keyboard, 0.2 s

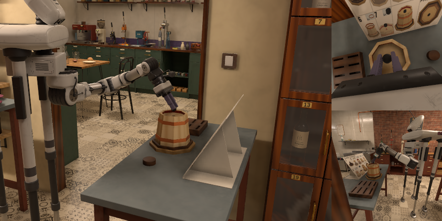R 50 389 1436, 53 82 -21, -37 0 -93, 24. Base. Camera 587, 1 27 96, 100 -3 0

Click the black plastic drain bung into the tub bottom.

> f6 s1 x24
